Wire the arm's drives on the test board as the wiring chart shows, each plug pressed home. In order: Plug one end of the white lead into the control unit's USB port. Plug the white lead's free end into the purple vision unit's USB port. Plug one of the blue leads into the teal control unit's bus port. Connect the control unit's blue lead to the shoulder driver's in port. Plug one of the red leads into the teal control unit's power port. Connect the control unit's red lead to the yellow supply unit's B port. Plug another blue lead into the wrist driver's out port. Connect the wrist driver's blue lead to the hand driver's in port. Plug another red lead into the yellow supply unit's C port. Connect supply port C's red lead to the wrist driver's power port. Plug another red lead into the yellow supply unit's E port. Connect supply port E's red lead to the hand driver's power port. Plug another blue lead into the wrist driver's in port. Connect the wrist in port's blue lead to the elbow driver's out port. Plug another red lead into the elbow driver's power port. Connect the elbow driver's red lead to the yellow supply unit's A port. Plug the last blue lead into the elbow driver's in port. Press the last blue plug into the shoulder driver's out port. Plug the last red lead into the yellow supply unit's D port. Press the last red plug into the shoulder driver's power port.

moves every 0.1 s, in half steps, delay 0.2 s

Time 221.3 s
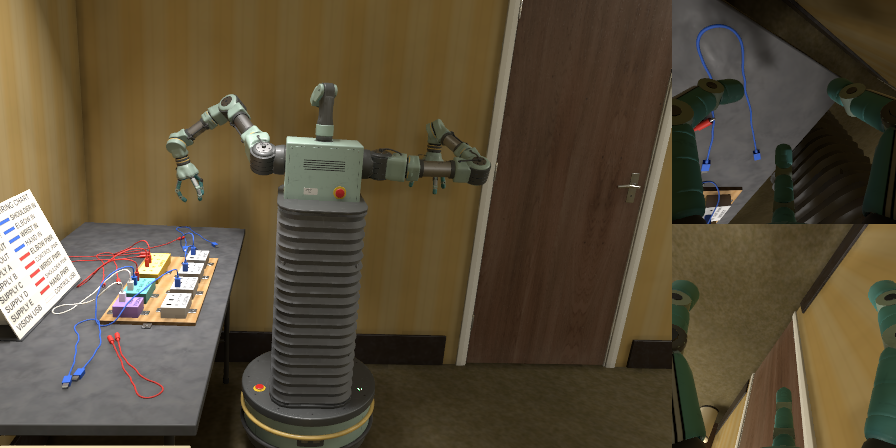C516 R608610807500600500491500600142t500418647i571541647m429541647e639580751 L357639819529595511535479591075t500548647i538479645m461477646e397542814

L496496376520502504500t500488488i491505495m510506494
L496502376520502504500t500488491i492505498m509505498e436480426
L496514378522502504500i495503499m505503499
L496530384522502504500t500495499i495503500m505503500
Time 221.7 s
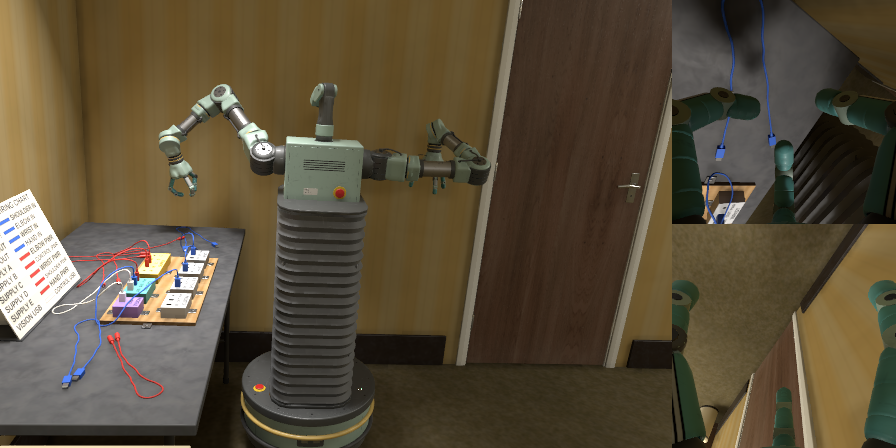C516 R607610806500600500491500600142t500418647i571541647m429541647e639580751 L356634798527593524536467587046t500535637i524486633m475485633e390533803

L496558402520502504500t500496499
L498582426520500504500t500494499
L498596456518500504500t500497499i499501499m501501499
L500596478516500504500t500495498i494503496m506503496
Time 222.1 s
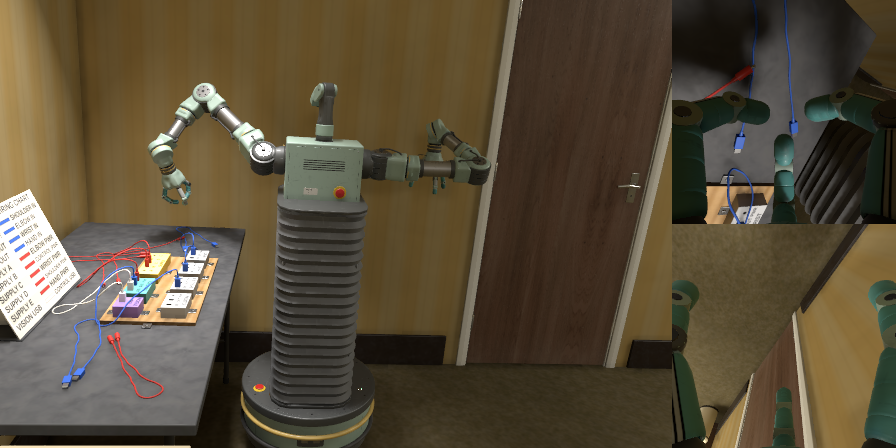C516 R607610806500600500491500600142t500418647i571541647m429541647e639579751 L355639777525590537538456582030t500526633i518490633m481489633e375534788

L500582494t500501500i499501499m501501499
L500566498504500502500t500497498i495503497m506503497
L500538498t500499501i503498502m498499502
Lt500497500i499501500m502501500
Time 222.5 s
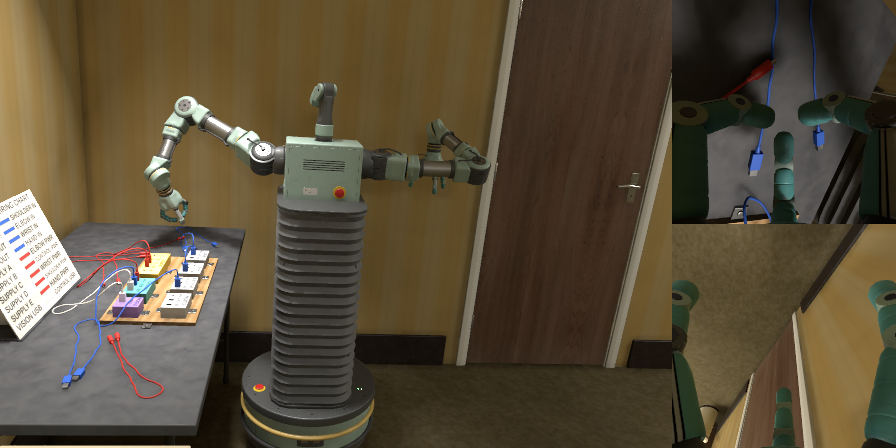C516 R607609807500600500491500600142t500418647i571541647m429541647e639579751 L355657772524586546539449577021t500521631i514492630m485491631e362547777

Lt500499501i504498502m496498502
Lt500500501
hold
L500502502i501499501m499499501
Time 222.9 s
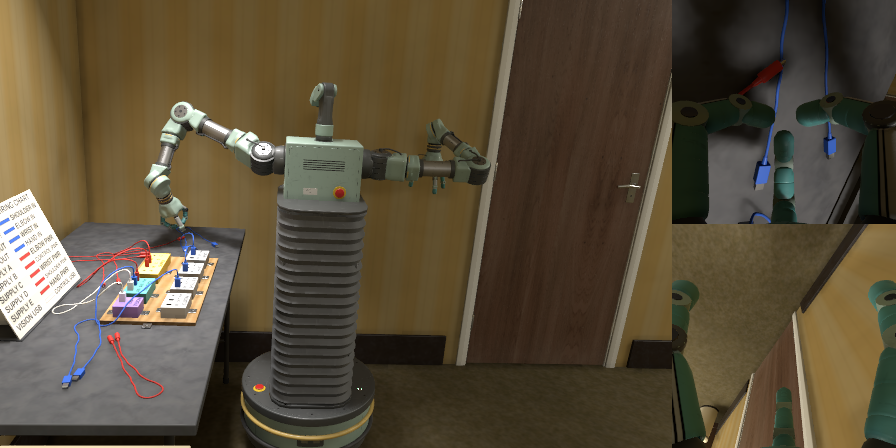C516 R607609807500600500491500600142t500418647i571541647m429541647e639579751 L355662772523586546539449576020t500520632i515492631m485492631e360551776

L492518512500502500500
L484536524
L482546528
L484544524500502500500
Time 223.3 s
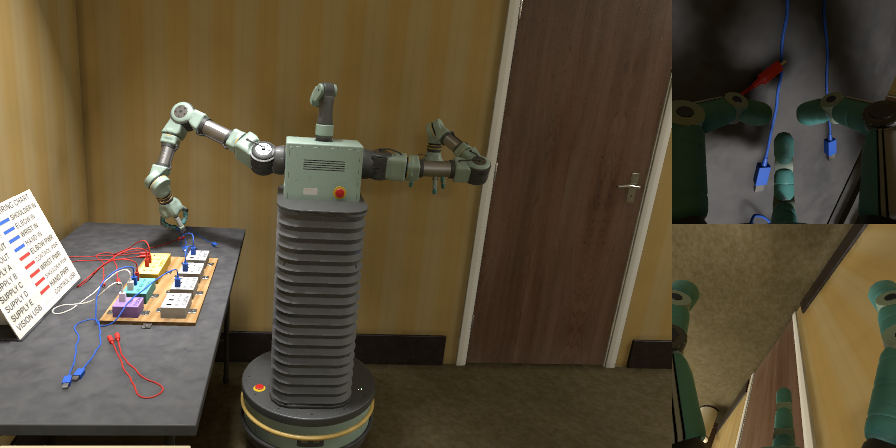C516 R607610807500600500491500600142t500418647i571541647m429541647e639579751 L355663773523586546539449576024t500520633i517490632m483490633e359552776

L490538516
L494532508
L498526502
L500522500
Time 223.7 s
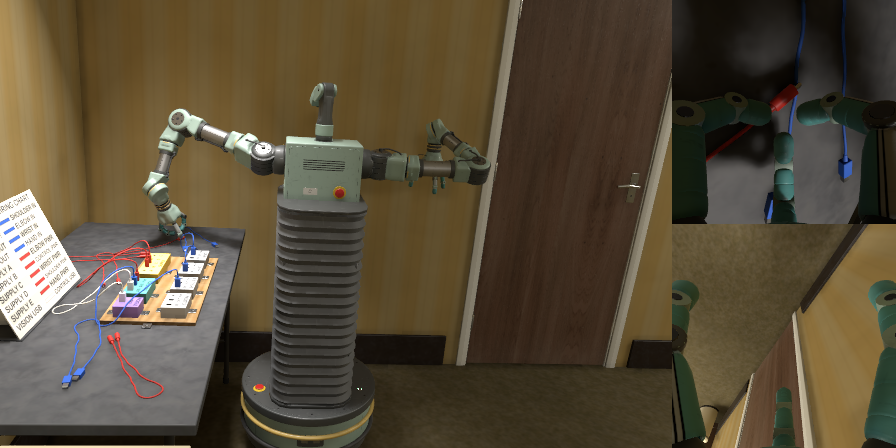C516 R607609807500600500491500600142t500418647i571541647m429541647e639579751 L352671777524586545540449576024t500520633i517490633m483490633e357558776

L502518500
L500514500
hold
hold
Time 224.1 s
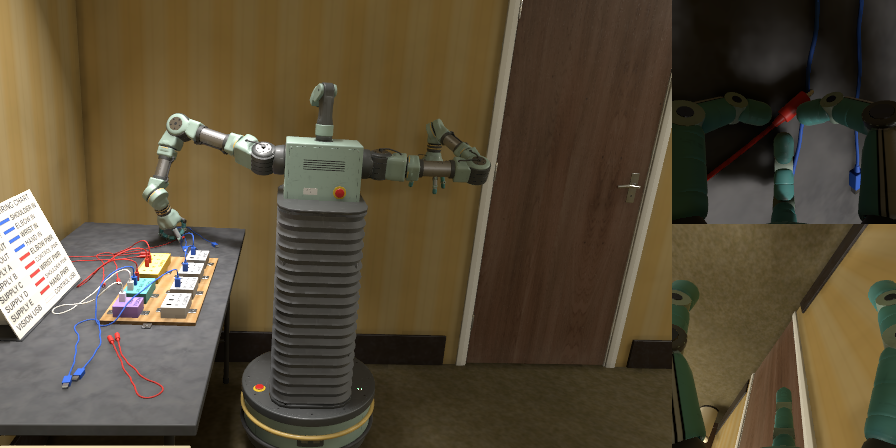C516 R607609806500600500491500600142t500418647i571541647m429541647e639579751 L352676778524586545540449576024t500520633i517490633m483490633e356562775

Lt500495500i496501501m504501501
hold
Lt500495500i496501501m504501501
Lt500501500i496502500m504502500
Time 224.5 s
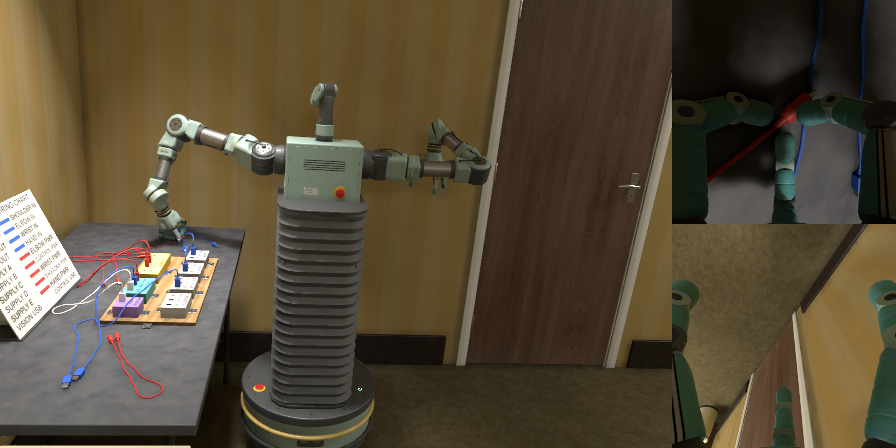C516 R607610806500600500491500600142t500418647i571541647m429541647e639579751 L351677778524586545540449576021t500519633i516492632m484492632e356563775

Li496502500m504502500
Li496502500m505502500
Li496502500m504502500
Li496502500m505502500
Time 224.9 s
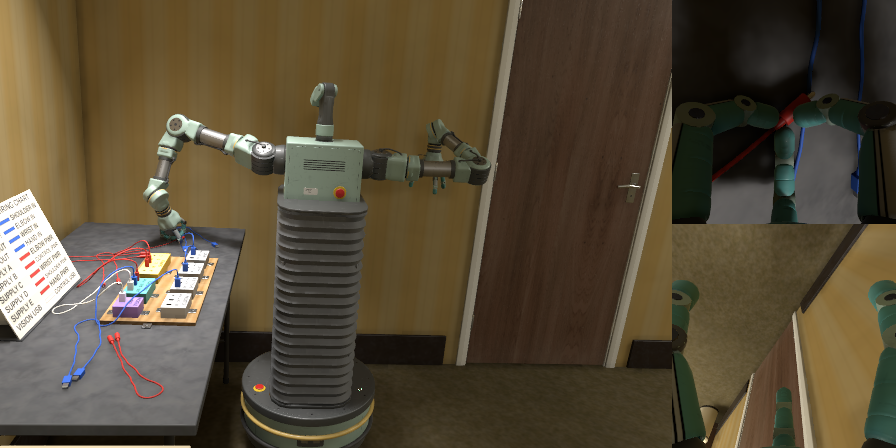C516 R607610807500600500491500600142t500418647i571541647m429541647e639579751 L352677778524586545540449576013t500518632i511494632m489494633e356563775

Lt500499500i498500499m502500499
Lt500496499i496502497m505502497
Lt500495499i495502496m506502496
L500498498
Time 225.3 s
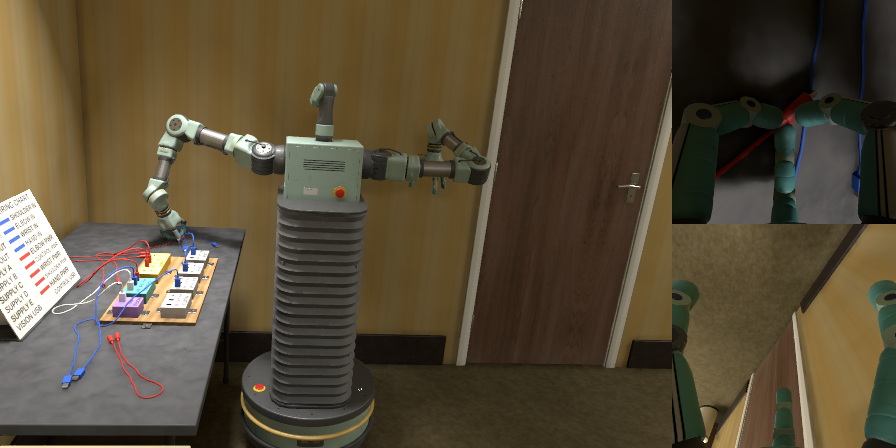C516 R607610806500600500491500600142t500418647i571541647m429541647e639579751 L351677778524586545540449576010t500518632i509495633m491496633e356563775

L500494498
L500488498
L500478498
L500466498t500498499i494502496
L502454500m506502496
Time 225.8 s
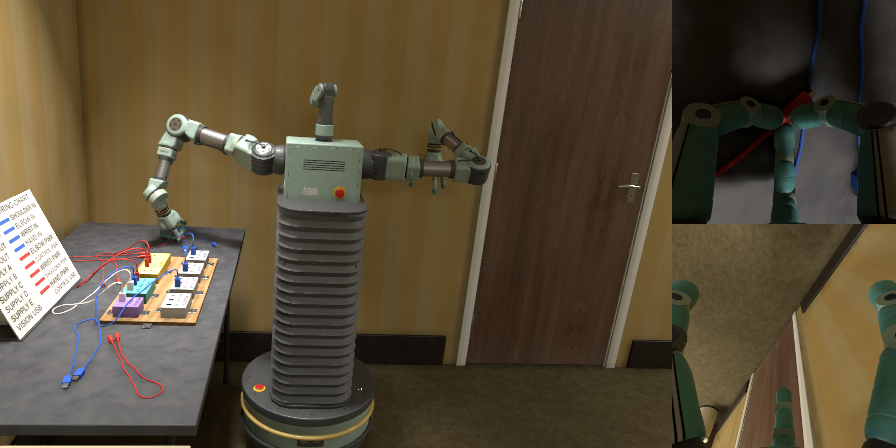C516 R607610807500600500491500600142t500418647i571541647m429541647e639579751 L351676778524586545540449576007t500515631i509496633m492496633e356562775

L502442500
L500446498t500499500i494502497
L500466498
L500486498
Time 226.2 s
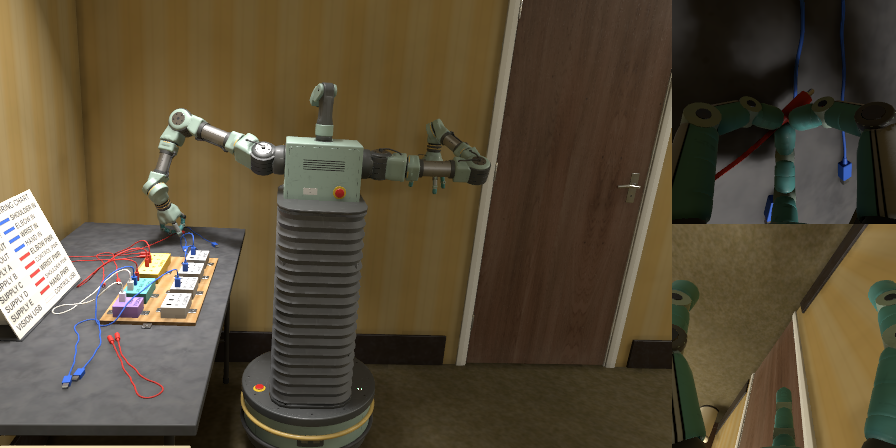C516 R607609807500600500491500600142t500418647i571541647m429541647e639579751 L351669778524586545540449576006t500513630i509496633m492496633e358556777

Lm506502496
Li493502496
Lt500499500
L502482498t500497499i491504494m509504494
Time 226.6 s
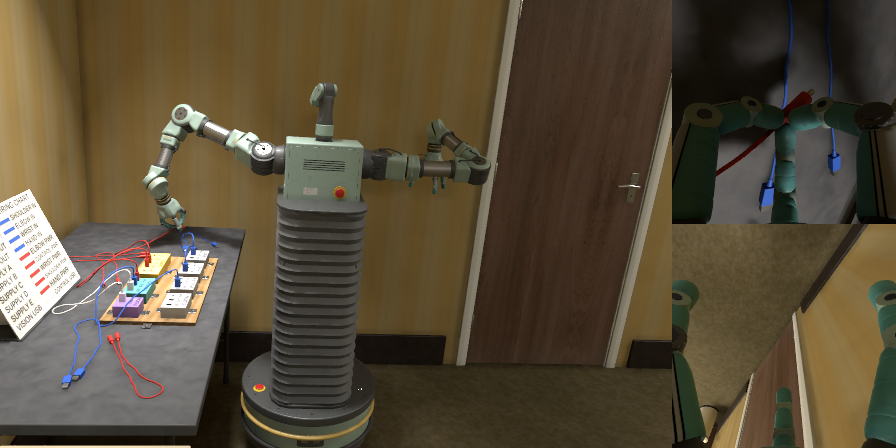C516 R607610807500600500491500600142t500418647i571541647m429541647e639579751 L351665778524586545540449576005t500513631i509496633m492496633e360553778

L502454498t500496498i489505493m511505493
L502426498t500496498m511505492
L500406498i489505492
L500402498t500497499i488503492m512504492
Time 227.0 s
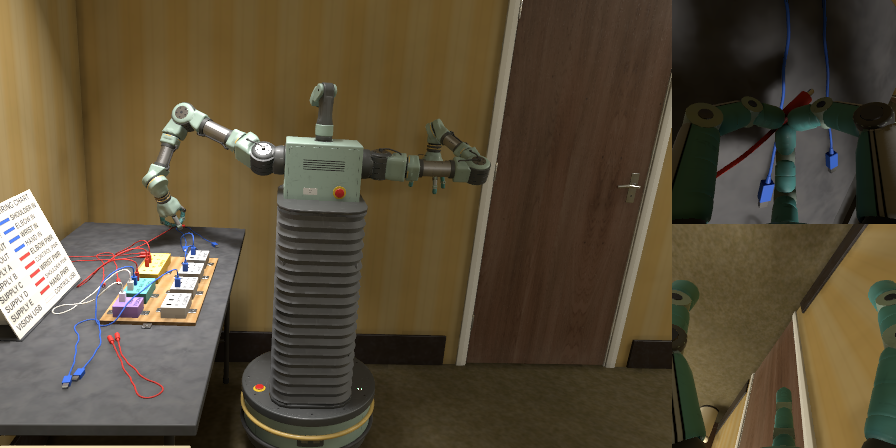C516 R607609807500600500491500600142t500418647i571541647m429541647e639579751 L351662778524586545540449576004t500512630i509497633m492497633e361551779

L500408498
L502422498
L500434498
L500452498
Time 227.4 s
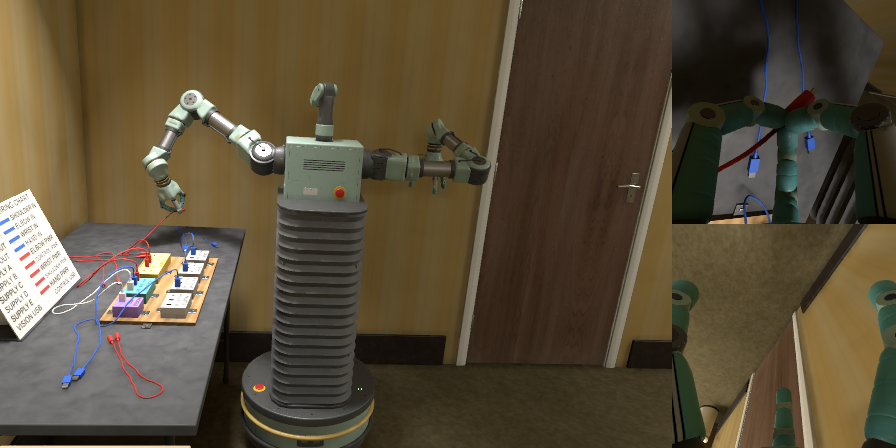C516 R607610807500600500491500600142t500418647i571541647m429541647e639579751 L351645778524586545540449576002t500510629i509498633m492499633e368539781

L500472498i488504492
hold
hold
Lt500497499
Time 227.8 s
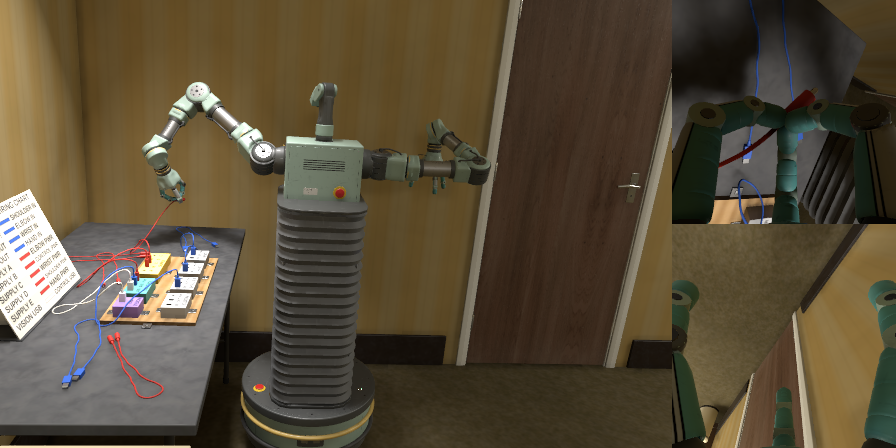C516 R607610807500600500491500600142t500418647i571541647m429541647e639579751 L352635778524586545540449576002t500510629i509499633m492499633e372532781

hold
Lm513504492
hold
B496495500
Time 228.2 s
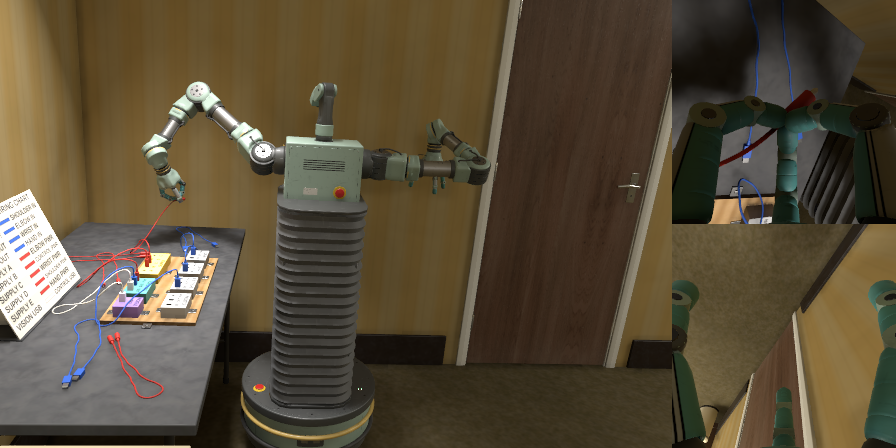C516 R607610807500600500491500600142t500418647i571541647m429541647e639579751 L352635778524586545540449576002t500509630i508499633m492499633e372532781

Li487504491m513504491 B490485500
B483475500
L512490494 B476466500
B470458499
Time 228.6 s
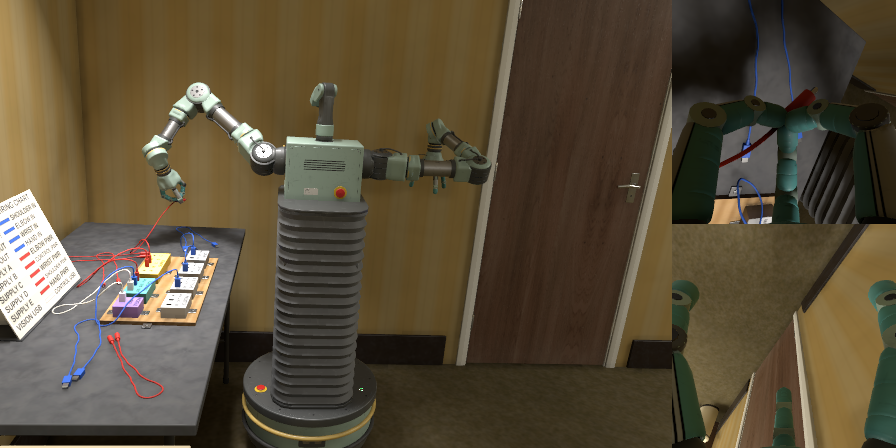C516 R609609806501600499491501600142t500418647i571541647m429541647e642579750 L353636777525586545540449576002t500510630i509499634m492499634e375532780

B467451499
B465448500
B464447500
B464449499
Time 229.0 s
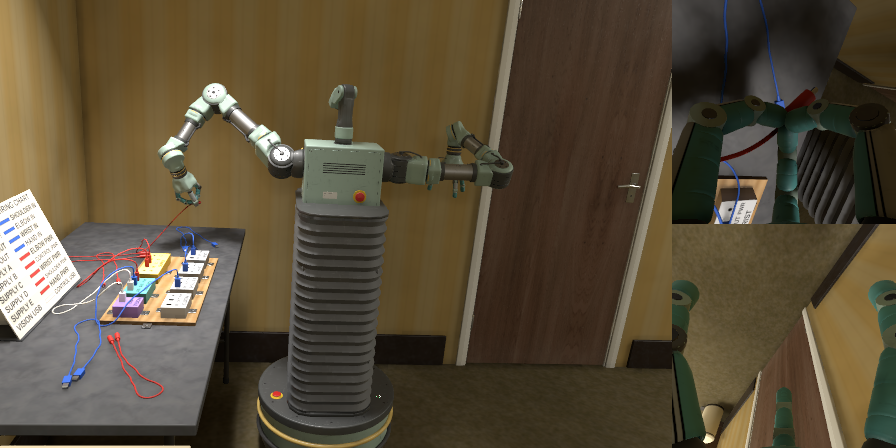C516 R629609794500600500491500600142t500418647i571541647m429541647e660580738 L373635766524586545540449576002t500510630i508499634m492499634e394532770

B466452499
B470457500
B475464500
B482474500
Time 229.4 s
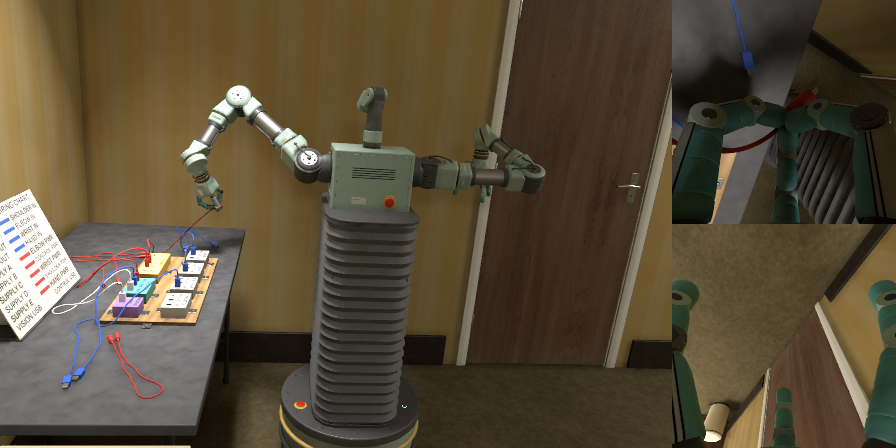C516 R653610781500600500491500600142t500418647i571541647m429541647e684579726 L397635753524586545541449576002t500510630i508499634m492499634e417532757

B489484500
hold
hold
hold
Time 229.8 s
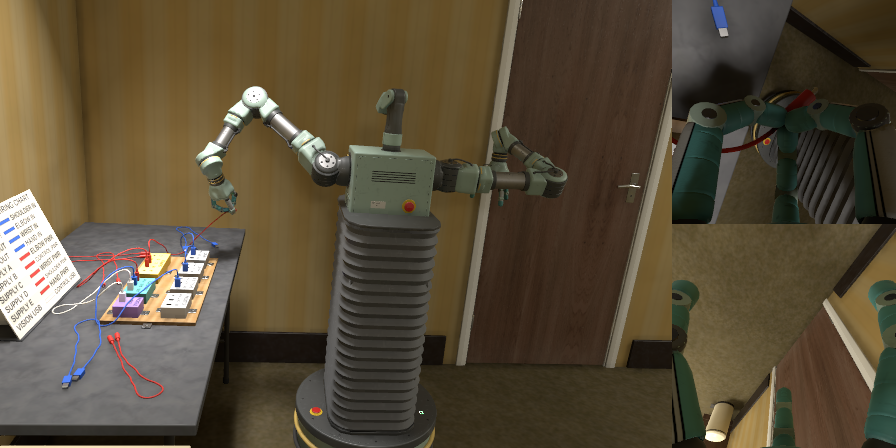C516 R666610773499600500491500600142t500418647i571541647m429541647e697579719 L410635745524586545541449576002t500510630i508499634m492499634e430532749

hold
hold
hold
hold
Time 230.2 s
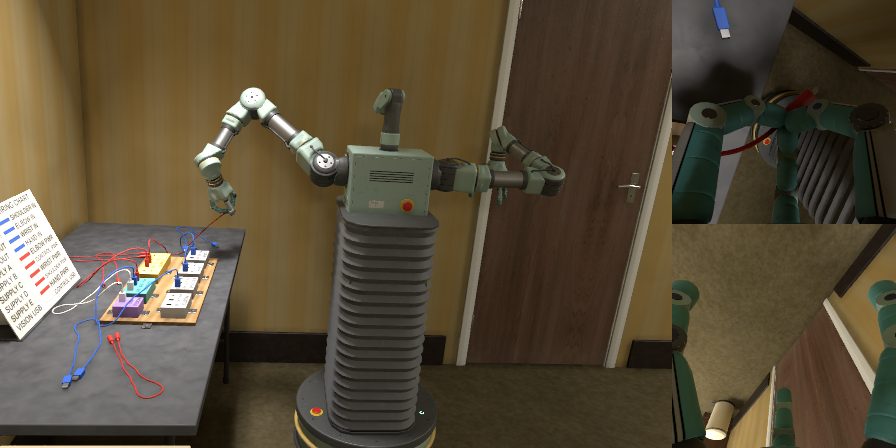C516 R664609774500600499491501600142t500418647i571541647m429541647e697579719 L408636746524586545540449576002t500510630i508499634m492499634e430532749

hold
hold
hold
hold
